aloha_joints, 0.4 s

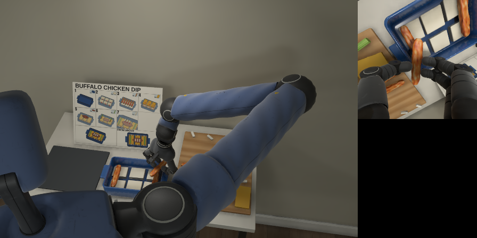R joints 91 61 -117 118 -55 -16 107, 643 -345 88, 17 11 -98, 80 56 21, 19, tips 0 -23 158, 15 18 160, -15 18 160. Torso joints 873. Camera -334 -163 1332, 69 -19 -70, -28 -96 -2
[1.582, 1.070, -2.037, 2.063, -0.960, -0.281, 1.863, 0.12, 0.000, -0.023, 0.158, 0.015, 0.018, 0.160, -0.015, 0.018, 0.160, 0.873]

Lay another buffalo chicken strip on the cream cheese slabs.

[1.575, 0.931, -2.027, 2.030, -0.927, -0.226, 1.666, 0.03, 0.000, -0.014, 0.154, 0.015, 0.012, 0.157, -0.015, 0.012, 0.157, 0.873]
